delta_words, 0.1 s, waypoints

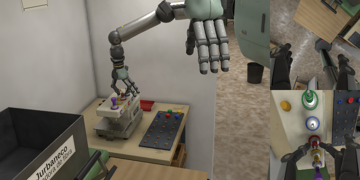R -112 590 1432, 4 100 -1, 94 -4 -34, 24, tips 0 -22 145, 23 85 142, 0 19 146, -23 82 143. L 139 179 624, 0 100 0, -16 0 99, 126, tips 0 76 145, 23 -74 147, 0 -74 147, -23 -74 147. Base. Camera 803, -3 37 93, 100 7 0

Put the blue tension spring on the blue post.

R right 3 up 30 away 2 tipaway 0 open 1t500499500i500516489m500500500r500517490 L right 0 tipaway 0 B500500500
